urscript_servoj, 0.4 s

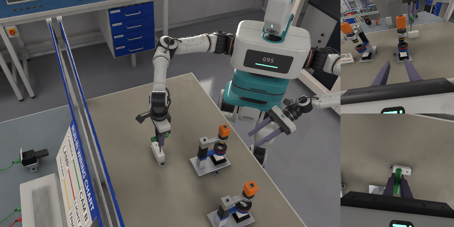R joints 109 44 -117 64 -72 85 66, 567 -384 140, -1 0 -100, -78 -63 0, 17. L joints 111 44 -133 138 3 -35 -82, 428 15 136, 54 -66 -52, -77 -63 0, 52. Torso joints 387. Base. Camera 1295 -134 1135, -66 -19 -73, -28 96 1
servoj([1.9065, 0.7724, -2.0376, 1.1105, -1.2545, 1.4842, 1.1584]) # right
rq_move(221) # right
servoj([1.9416, 0.7598, -2.3180, 2.4035, 0.0476, -0.6058, -1.4286]) # left
rq_move(152) # left
set_torso([0.387])
set_base([0.000, 0.000, 0.0000])

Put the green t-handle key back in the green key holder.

servoj([1.9073, 0.7738, -2.0371, 1.1123, -1.2551, 1.4835, 1.1593]) # right
rq_move(255) # right
servoj([1.9609, 0.7786, -2.3233, 2.4117, 0.0962, -0.5901, -1.4710]) # left
set_base([0.000, 0.000, -0.0002])
